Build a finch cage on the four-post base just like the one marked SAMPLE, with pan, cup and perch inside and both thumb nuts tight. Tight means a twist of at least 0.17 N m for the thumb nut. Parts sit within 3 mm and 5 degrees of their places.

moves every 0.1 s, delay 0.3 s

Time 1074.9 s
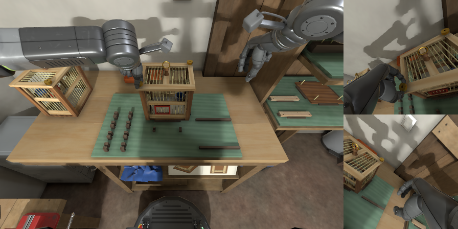C552 R557567343500600500500500600030t515524625i524569625m506569625r490540566l479539560e623528273 L470584353500600504526504404005t504468624i525441626m507455570r490459562l479459556e401533300 E500550

Lt497503500i503497500
Lt502505500i499495500
Lt508507500i492493500
Lt513507500i487493500
Lt512504500i488496500
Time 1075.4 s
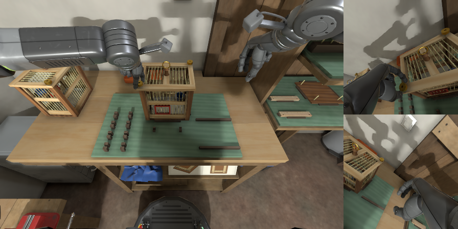C552 R557567343500600500500500600030t515524625i524569625m506569625r490540566l479539560e623528273 L470584353500600504526504404007t500469624i530440625m507455570r490459562l479459556e401533300 E500550

Lt508498499i493503499
Lt504490498i498511498
Lt502485497i501515496
Lt498485497i502514496
Li503514496
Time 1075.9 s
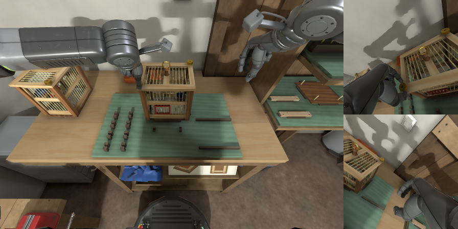C552 R557567343500600500500500600030t515524625i524569625m506569625r490540566l479539560e623528273 L470584353500600504526504404012t515473624i516437625m507455570r490459562l479459556e401533300 E500550

hold
Lt499485497i504514496
Lt499484497i504515496
Lt499483497
Lt500483497i501515495
